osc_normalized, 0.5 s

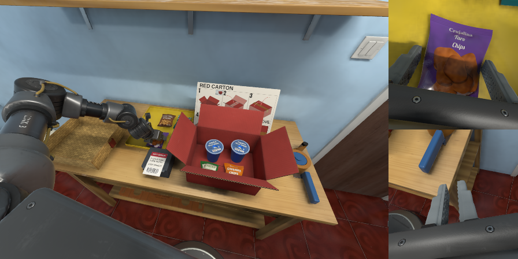R 423 -507 143, 63 46 -62, 59 -81 0, 14. L 568 407 28, 51 7 -86, 12 -99 -1, 87. Base. Head 20 46. Camera 127 27 652, 65 23 -72, 34 -94 0

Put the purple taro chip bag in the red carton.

[0.000, 0.000, 0.000, 0.000, 0.000, 0.000, 0.75, -0.002, -0.003, 0.000, 0.000, 0.000, 0.000, 0.19, 0.000, 0.000, 0.000, 0.000, 0.000]
